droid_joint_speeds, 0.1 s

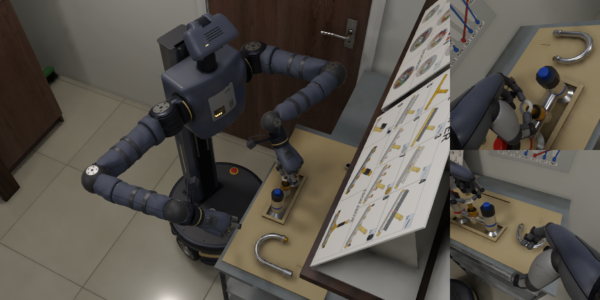R joints 107 86 -103 108 123 -57 -1, 459 -311 141, -20 46 -87, 91 42 1, 54, tips 15 12 124, 24 81 125, 7 81 125, -10 40 66, -22 39 59. L joints 99 17 -91 112 62 -86 87, 481 -41 123, 0 0 -100, -99 17 0, 12, tips 18 -28 107, 18 -65 108, 6 -45 63, -10 -43 56, -22 -42 51. Torso joints 620. Base. Camera 1143 -833 1556, -49 40 -77, 69 73 -7

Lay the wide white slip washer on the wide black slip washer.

[0.00, 0.00, 0.00, 0.01, -0.01, 0.00, 0.01, 0.43, 0.000, 0.000, 0.000, 0.000, 0.000, 0.000, 0.000, 0.000, 0.000, 0.000, 0.000, 0.000, 0.000, 0.000, 0.000, -0.04, 0.03, -0.03, 0.07, -0.05, 0.00, 0.04, 1.00, 0.000, 0.000, 0.000, 0.000, 0.000, 0.000, 0.000, 0.000, 0.000, 0.000, 0.000, 0.000, 0.000, 0.000, 0.000, 0.000, 0.000, 0.000, 0.00]
